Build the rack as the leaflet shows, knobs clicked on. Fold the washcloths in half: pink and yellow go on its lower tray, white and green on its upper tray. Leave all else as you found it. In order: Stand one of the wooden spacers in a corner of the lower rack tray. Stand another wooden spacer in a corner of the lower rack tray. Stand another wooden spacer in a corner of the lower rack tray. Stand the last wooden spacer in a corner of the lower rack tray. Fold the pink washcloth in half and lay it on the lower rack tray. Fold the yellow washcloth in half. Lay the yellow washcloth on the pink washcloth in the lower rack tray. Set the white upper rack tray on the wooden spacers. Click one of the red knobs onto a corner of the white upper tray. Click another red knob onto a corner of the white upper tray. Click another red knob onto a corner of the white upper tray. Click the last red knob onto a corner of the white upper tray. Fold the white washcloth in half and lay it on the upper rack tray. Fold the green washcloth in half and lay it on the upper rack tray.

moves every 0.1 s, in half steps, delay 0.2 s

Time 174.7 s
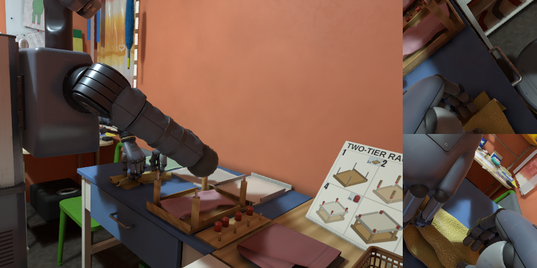C510 R457594549485598513428480566023t515528624i521566625m504566625r488565622l473567609e502553452 L431595528484598514428479566023t515472625i521434625m504434625r487435622l472434609e355538579

R497478503497500495500 L497478503497500495500r500499500
R486474510492500492500 L487474512491500490500
R476474519489502488500 L478474520486502487500
R468484527489502488500 L473486530486502487500
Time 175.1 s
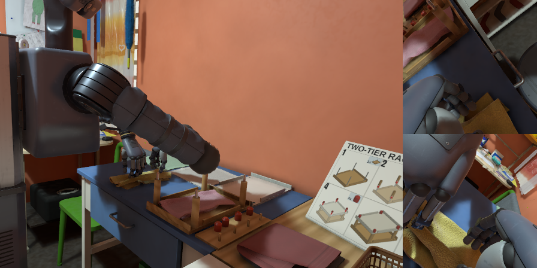C510 R457591549487599511427483566030t515525624i521569626m504569625r488569622l472572609e503551453 L431591528487598512428482567029t515475624i521431625m504431625r487430622l472428609e353536580

R464496530489502490500i500499500 L469498533488502487500t500499500i500501500m500501500r500501500l501501500
R462502530491502490500t500501500e476480552 L469504533489502488500
R464506528491502490500e475480548 L469504531489504488500
R468504527494502491500 L473504530489502490500
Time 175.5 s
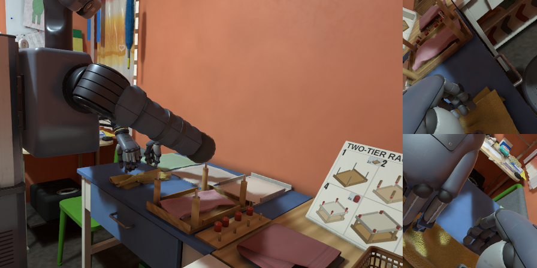C510 R451588554494600504427493568030t515524624i521569626m504569625r488569622l472572609e500546463 L426588534496600504428495569029t515475624i521431625m504431625r487430622l472428609e339531579

R471504522494502493500r500499500l500499500 L477504524492500492500
R479502516m500499500 L484504517494502493500
R488502509498502499500 L490502509
R495500503 L497500505
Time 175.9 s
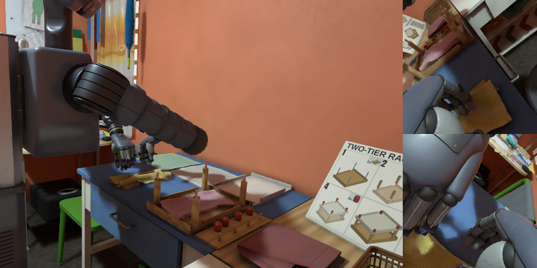C510 R443589560502600498428503570028t515525624i521568626m504569625r488569622l472571609e494542473 L420589540505600495429507570027t515474624i521432625m504432625r487431622l473429609e327526576

L501500502500500500500
L500500500
hold
hold
R502502499 L501504498498498501500
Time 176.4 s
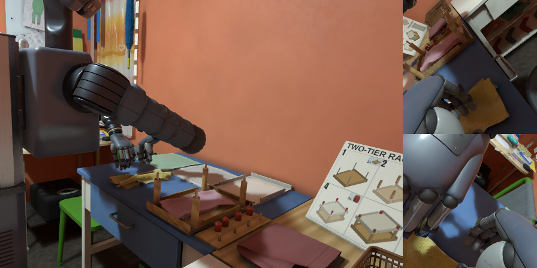C510 R442589561502600497429504570028t515525624i521568626m504568625r488569622l472571609e492542475 L419589541506600494429508570027t515474624i521432625m504432625r487431622l473429609e325525575

R503508497499498498500 L503508497498498499500
R505516495 L507516494497498497500
R506522492497498497500 L509522494497496495500
R508526492 L509526494497496495500
